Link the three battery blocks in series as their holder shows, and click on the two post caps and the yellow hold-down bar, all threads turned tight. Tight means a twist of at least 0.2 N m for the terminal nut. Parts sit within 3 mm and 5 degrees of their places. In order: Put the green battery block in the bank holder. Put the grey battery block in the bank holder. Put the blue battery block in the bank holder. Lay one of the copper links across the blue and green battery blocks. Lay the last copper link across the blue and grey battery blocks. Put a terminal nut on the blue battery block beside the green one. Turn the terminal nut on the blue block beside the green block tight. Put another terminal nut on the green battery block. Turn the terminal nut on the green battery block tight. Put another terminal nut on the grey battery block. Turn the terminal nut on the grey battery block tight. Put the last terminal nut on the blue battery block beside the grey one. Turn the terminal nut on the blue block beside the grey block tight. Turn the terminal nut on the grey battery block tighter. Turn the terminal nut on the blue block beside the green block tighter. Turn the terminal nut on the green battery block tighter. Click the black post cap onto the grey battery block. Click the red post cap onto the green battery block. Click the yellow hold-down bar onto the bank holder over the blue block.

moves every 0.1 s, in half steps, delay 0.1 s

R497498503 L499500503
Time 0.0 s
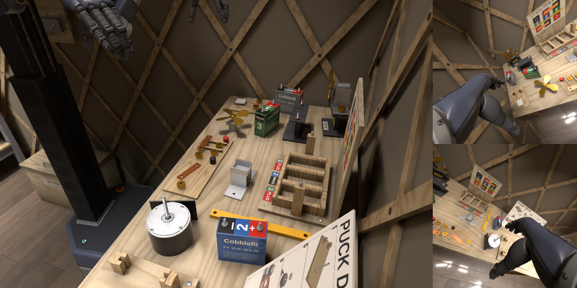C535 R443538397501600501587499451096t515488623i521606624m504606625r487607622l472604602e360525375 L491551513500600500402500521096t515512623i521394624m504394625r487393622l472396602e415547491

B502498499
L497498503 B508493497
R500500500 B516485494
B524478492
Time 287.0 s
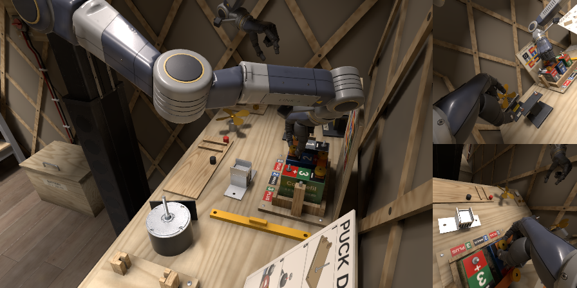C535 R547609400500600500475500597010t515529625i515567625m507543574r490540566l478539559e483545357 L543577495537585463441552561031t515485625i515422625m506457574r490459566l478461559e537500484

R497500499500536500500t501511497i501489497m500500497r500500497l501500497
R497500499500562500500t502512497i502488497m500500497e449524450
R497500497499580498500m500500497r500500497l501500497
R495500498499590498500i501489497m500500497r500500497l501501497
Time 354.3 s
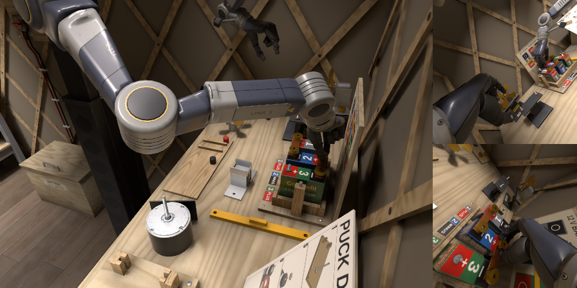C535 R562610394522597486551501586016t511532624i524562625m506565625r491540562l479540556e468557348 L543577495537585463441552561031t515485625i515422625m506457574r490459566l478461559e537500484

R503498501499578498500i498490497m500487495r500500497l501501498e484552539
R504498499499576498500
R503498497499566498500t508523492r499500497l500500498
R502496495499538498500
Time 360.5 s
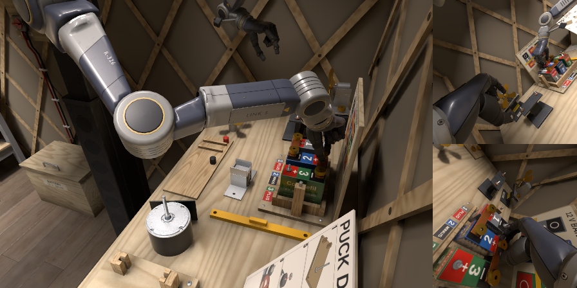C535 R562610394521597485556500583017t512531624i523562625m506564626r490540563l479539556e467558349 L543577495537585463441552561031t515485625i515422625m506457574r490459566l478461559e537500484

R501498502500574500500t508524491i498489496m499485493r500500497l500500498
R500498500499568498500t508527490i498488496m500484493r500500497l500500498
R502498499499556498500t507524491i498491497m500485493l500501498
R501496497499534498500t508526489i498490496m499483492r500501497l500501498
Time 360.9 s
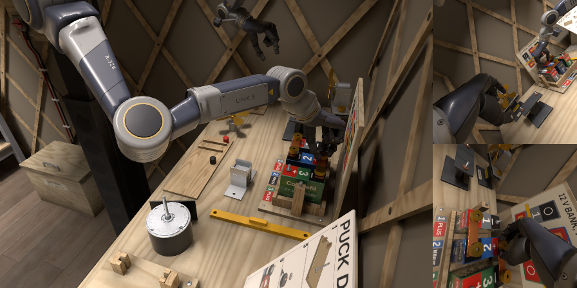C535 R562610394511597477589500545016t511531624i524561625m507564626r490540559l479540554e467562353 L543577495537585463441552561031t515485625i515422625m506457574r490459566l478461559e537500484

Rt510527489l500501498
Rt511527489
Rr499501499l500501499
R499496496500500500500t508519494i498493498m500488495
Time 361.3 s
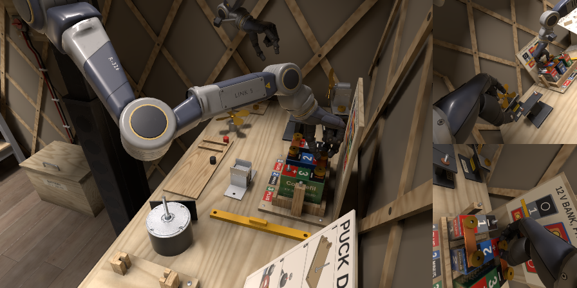C535 R563610394510597476593500536015t511531624i524561624m505563626r491541557l478541552e468563354 L543577495537585463441552561031t515485625i515422625m506457574r490459566l478461559e537500484

R497498497500498500500t502506499i499498500m500496499r500500501
R497498497500492500500t499499500i500501500m500501500r501499501l500499501
R496498495500468500500t500498500i500502500m500502500
R494498494500444500500t500497500i500503500m500503500
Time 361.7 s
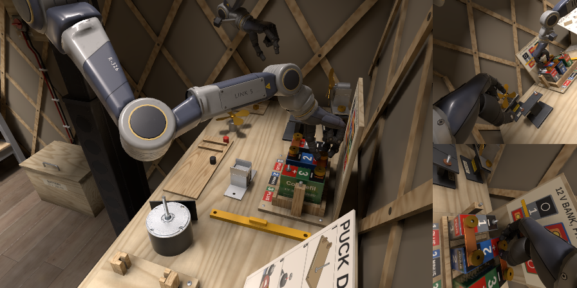C535 R562610394511597476591500542019t510530624i524562625m505565626r491541557l478541552e467562352 L543577495537585463441552561031t515485625i515422625m506457574r490459566l478461559e537500484

R494500494500430500500t500496500i500503500m500504500
R494500494500426500500
R496498495500430500500i500501499
R497496499502436499500
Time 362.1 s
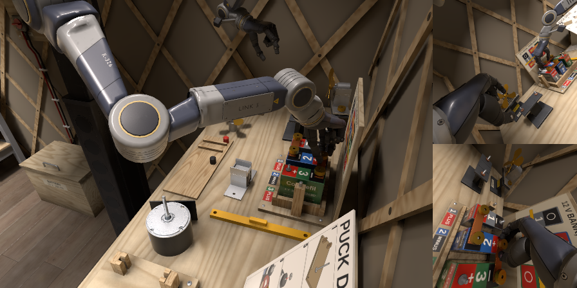C535 R562610393521597484559501581027t510526624i525567625m505569626r491541558l478541552e468557348 L543577495537585463441552561031t515485625i515422625m506457574r490459566l478461559e537500484

R498496501502456499500
hold
Rt501499500i500500501r500500502l501500501
Rt503500500i499500501m501500499r500498503l501499504
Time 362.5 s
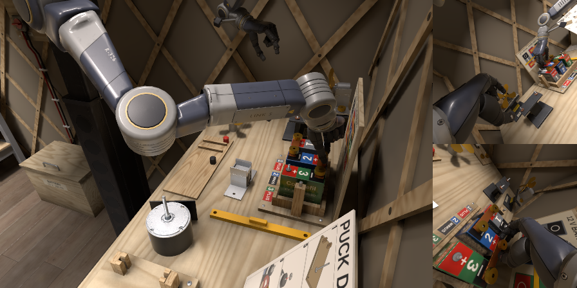C535 R562609393524597490536500593027t510526624i525566624m505569626r491541558l478541552e470556349 L543577495537585463441552561031t515485625i515422625m506457574r490459566l478461559e537500484

Rt503500500i499501501r499499506l500499503
Rt503500500
Rl500500502
R497500499i500501500r500500502
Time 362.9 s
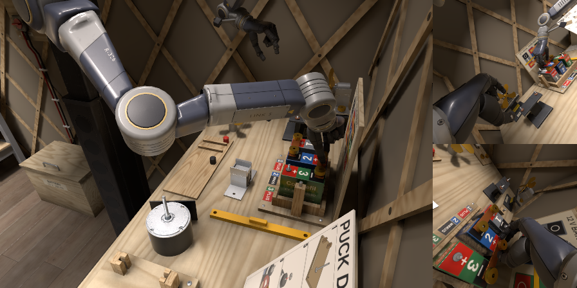C535 R562609393524597490536500593028t514525624i524567625m506569625r490539563l478540556e470556349 L543577495537585463441552561031t515485625i515422625m506457574r490459566l478461559e537500484

Rr500500502
Rl500500502
Rr500501501
hold
Rt501504500i500496500m500495500l501500501
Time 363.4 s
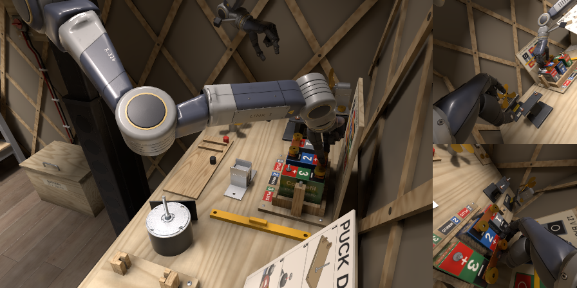C535 R562610393524597490536500593028t514525624i524568625m506569625r490540566l478540559e470556349 L543577495537585463441552561031t515485625i515422625m506457574r490459566l478461559e537500484

hold
Ri500496500m500495500
Rt500503500i500501500m500500499
Rt500503500i500501500
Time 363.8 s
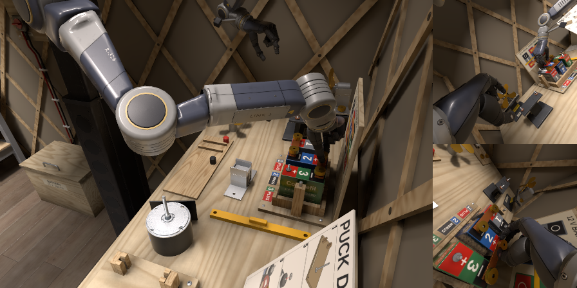C535 R562610393524597490536500593021t515530624i524566625m506566625r490540566l479540559e470556349 L543577495537585463441552561031t515485625i515422625m506457574r490459566l478461559e537500484

Rm500501500
R497500499500510500500t500504499i499496499m500496499
R498500501500536500500t501511496i499492498m500491497r500500497l500500498e490500491
R497498503500558500500t502517494i499489497m500489496
R499498503499566498500r500500497l500500497
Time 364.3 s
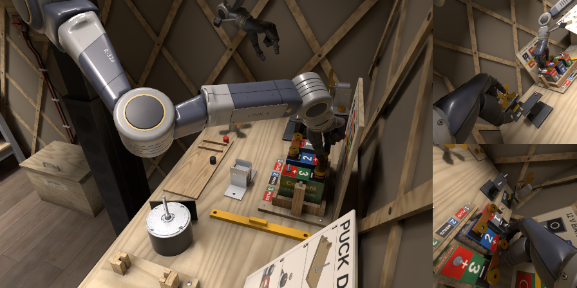C535 R562610393521597486553501585018t514532623i524564625m507565625r490540564l479540558e468556348 L543577495537585463441552561031t515485625i515422625m506457574r490459566l478461559e537500484

R499498503499570498500t504518494m499489496r500500497
R501496502502568499500t507522492i498491497m499487495r500500497l501501498
R504498499500564500500t506525491i498491497m499485494r500500497l501501498
R503498497499546498500t507525490m499484493r500500497l500501498
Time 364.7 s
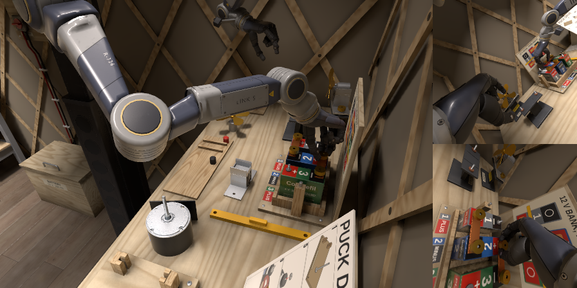C535 R562610394512597478587500549016t513532623i524561624m507565625r490540561l479540555e468560351 L543577495537585463441552561031t515485625i515422625m506457574r490459566l478461559e537500484

R499498496499522498500m499485494l500500498
R499498496t509526490r500501497l500500498
hold
Rt509524490m498486494l500500499
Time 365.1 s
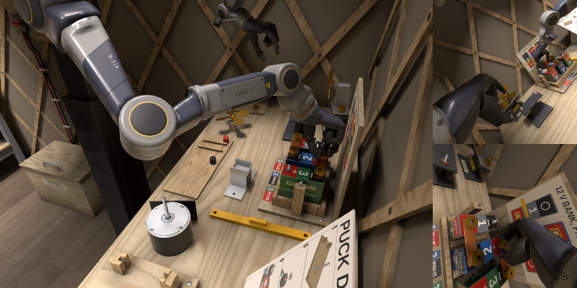C535 R562610394509597476593500536016t512532624i525561624m507565625r490541558l479541553e468561353 L543577495537585463441552561031t515485625i515422625m506457574r490459566l478461559e537500484

Rt505512497i499496499m499493498r499500500
Rt500499500i500501500m501500500r500499501l500500501
Rt500498500i500502500m501502500
Rt500498500i500503500m500503500
Rt500497500i500503500m500504500
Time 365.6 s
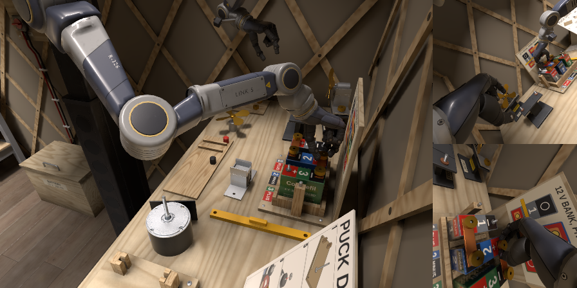C535 R563610394509597476593500535020t511529624i525563624m507566625r490540558l478541553e468561353 L543577495537585463441552561031t515485625i515422625m506457574r490459566l478461559e537500484

Rt500497500i500503500m500503500
hold
hold
Rt502498500i499501500r500500502l500500502
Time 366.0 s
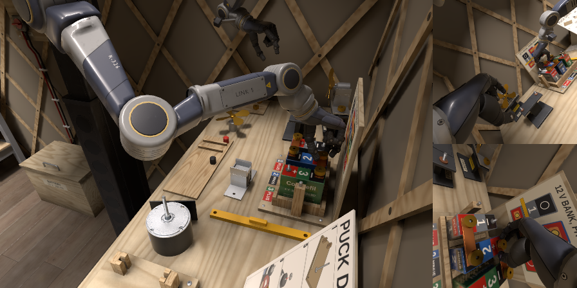C535 R563610394509597476594500535027t511526624i525567624m507570625r490540558l478541553e468561353 L543577495537585463441552561031t515485625i515422625m506457574r490459566l478461559e538500484

Rm499500500
R492488501502502499500t503498501i499502501r500501504
R485470499503508501500r500500504l500500502
R472468497510524503500r500499503
R454478495516544503500t501500500r500500502l500500502
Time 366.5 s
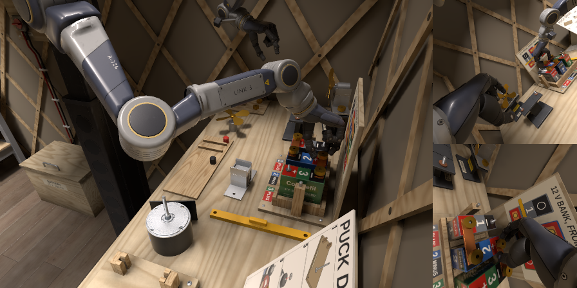C535 R561606394507597477595500530030t514524625i524569625m506570625r490540563l478541556e467562352 L543577495537585463441552561031t515485625i515422625m506457574r490459566l478461559e538500484

R449490488520554504500r500500503l501499503e474528505
R460492482522556501500e477524508
R473494478521558499500e481522513
R485496474520558497500l500499501
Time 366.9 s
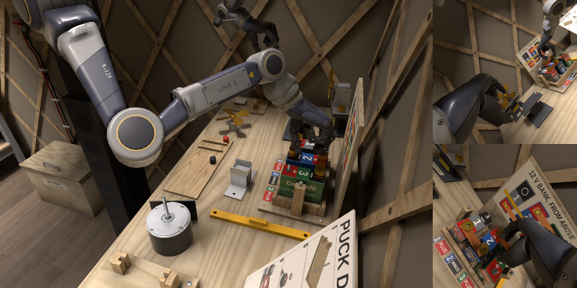C535 R551603391500600491599499490030t515524624i524569625m506570625r491540566l479540559e461568354 L543577495537585463441552561031t515485625i515422625m506457574r490459566l478461559e537500484

R492496471520558495500
R498496469519558493500
R509496465518556490500
R524496458517556488500e512500511
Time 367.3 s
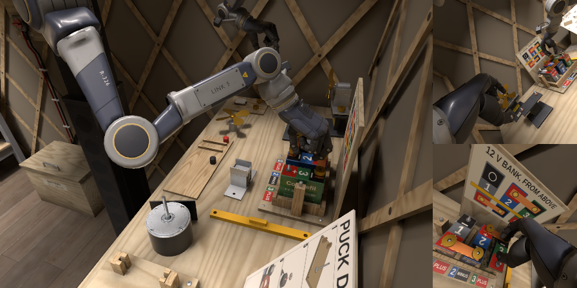C535 R550603385504600506585500448030t515524624i524569625m506570625r491540566l479539560e459572358 L543577495537585463441552561031t515485625i515422625m506457574r490459566l478461559e537500484

R527504463513546489500
R521514474508530493500
R511514488504514494500
R502506495
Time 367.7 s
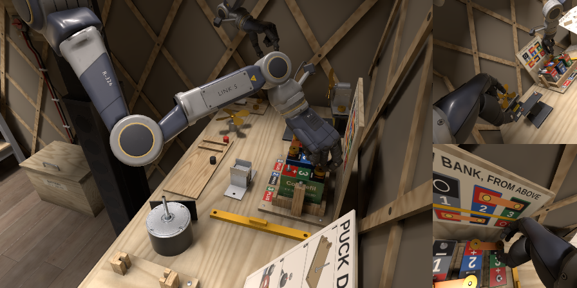C535 R556605379514598513566500425030t515524624i524569625m506570625r491540566l479539560e461572360 L543577495537585463441552561031t515485625i515422625m506457574r490459566l478461559e537500484

hold
hold
R496500499t500501500i500499500m500499500
R496508501
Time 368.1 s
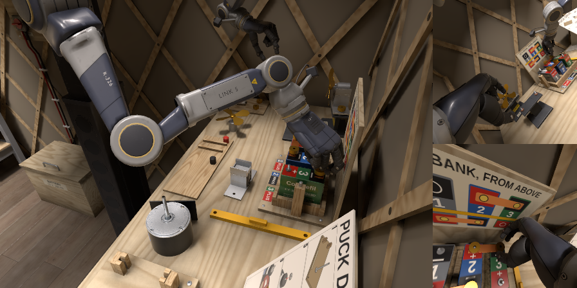C535 R556605379515598513566500425030t515524624i524569625m506570625r491540566l479539560e460572360 L543577495537585463441552561031t515485625i515422625m506457574r490459566l478461559e537500484

R498516501501502502500
R498520501
R496518501
hold
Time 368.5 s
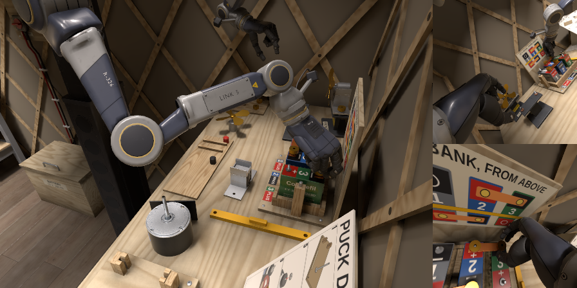C535 R556609379514598513565501424028t515525624i524568625m506569625r491540566l479539560e460573361 L543577495537585463441552561031t515485625i515422625m506457574r490459566l478461559e537500484

hold
R497498499
hold
Rt500504500i500495500m500496500
R499498498t500505500m500495500
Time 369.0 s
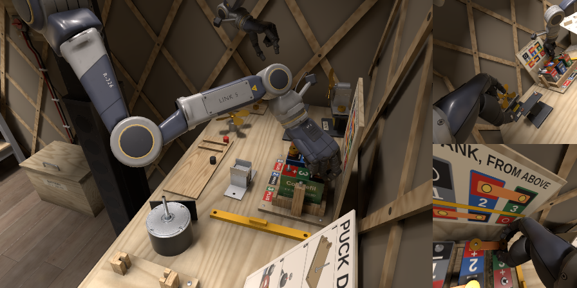C535 R556610379514598513565500424026t515526624i524567626m506568625r491540566l479539560e460573361 L543577495537585463441552561031t515485625i515422625m506457574r490459566l478461559e537500484

Rt500505500i500494500m500495500
Rt500505500i499500500m500495500
Rt500501499i499498499m500499499
Rt501509497i499494498m500496498r500500499l500501499
R497500499500506500500t501515495i499490497m500493496r500500497l501500497
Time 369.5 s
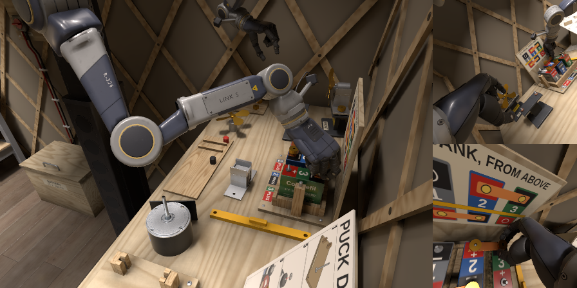C535 R556610379514598513565500424019t515530624i524564625m506564625r491540566l479539559e460573361 L543577495537585463441552561031t515485625i515422625m506457574r490459566l478461559e537500484

R496498501500530500500m500492497l501500497
R496498501500556500500t501515495r500500497l501501497
R497498503498574501500r500500497l501500497e561476540
R497498503498584501500t505517494i498491497m499491496l500500498
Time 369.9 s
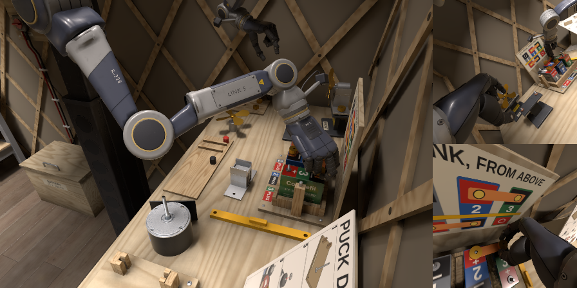C535 R557610379517598506533500406017t512532623i524562625m507564625r491540562l479540555e468571367 L543577495537585463441552561031t515485625i515422625m506457574r490459566l478461559e537500484

R496498501499576498500t507519494i498490497m499489495r500500497l500500498
R496498501499560498500t509520494i498490497m499488495r499500497l500500498
R496498499500534500500m499487495l500501498
R497498499500512500500t511520493i497489496r500501498l500501498
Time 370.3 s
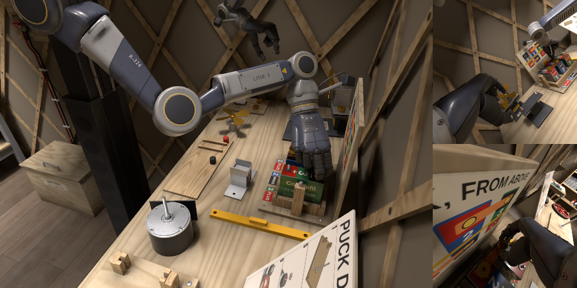C535 R556610379519598497489499401015t510532623i525563625m506563625r490540559l479540553e478566377 L543577495537585463441552561031t515485625i515422625m506457574r490459566l478461559e537500484

Ri497488496m499490496
hold
Rt509515495i498491497m500493497l500501499
R499498498502498499500t503505499i499497499m500498499l500501500
R499498498502492499500t500499500i500501500m500501500l500500501
